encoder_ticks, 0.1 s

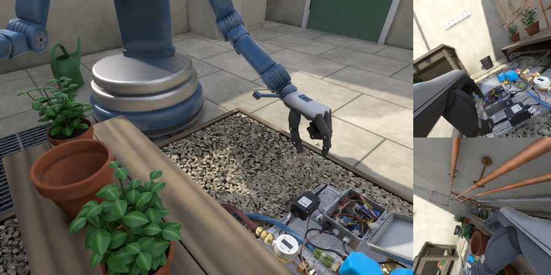R joints 23 13 -4 84 77 -60 49, 831 -105 553, 2 100 1, 91 -1 -42, 136, tips 21 -16 175, 30 148 177, 6 149 178, -18 150 173, -40 147 146. L joints -11 23 22 84 -12 -25 51, 597 746 237, 40 21 -89, -61 -66 -43, 41, tips 21 -23 177, 22 -110 178, 9 -62 105, -14 -58 94, -30 -56 84. Torso joints 11. Camera 1295 485 775, -80 -10 -59, -11 99 -2
2306,2200,2002,3001,2927,1371,2600,136,21,-16,175,30,148,177,6,149,178,-18,150,173,-40,147,146,1921,2312,2298,3008,1916,1762,2632,41,21,-23,177,22,-110,178,9,-62,105,-14,-58,94,-30,-56,84,11

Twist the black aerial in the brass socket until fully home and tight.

2307,2200,2002,3001,2927,1371,2600,136,21,-15,175,30,148,177,6,149,178,-18,150,173,-40,147,146,1886,2350,2286,3057,1983,1722,2631,41,21,-23,177,22,-110,178,9,-62,105,-14,-58,93,-30,-56,84,11
